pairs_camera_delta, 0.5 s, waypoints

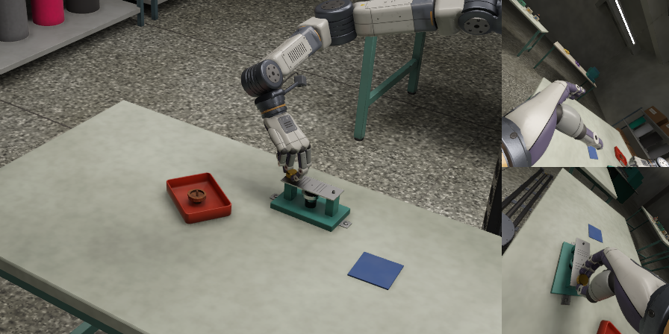R 94 10 1890, -4 85 53, 63 43 -65, 19, tips 16 28 125, 23 63 125, 6 62 125, -10 42 58, -22 41 52. L 699 64 1471, -95 -19 23, 29 -43 85, 96, tips 15 12 123, 21 -106 124, 4 -106 125, -13 -107 122, -28 -104 102. Base. Camera 1082, 4 -85 -52

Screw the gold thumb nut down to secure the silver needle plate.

R: position x=+0 y=-1 z=+1 rotation rx=-2.3 ry=+47.1 rz=+29.3 grip=-16 thumb thumb_x=+1 thumb_y=+7 thumb_z=-2 index index_x=+0 index_y=-2 index_z=+0 middle middle_x=+0 middle_y=-3 middle_z=-2 ring ring_x=+0 ring_y=+0 ring_z=-2 little little_x=+0 little_y=+0 little_z=-1 | L: position x=+0 y=+0 z=+0 | base forward=+0 left=+0 turn_left=+0.0
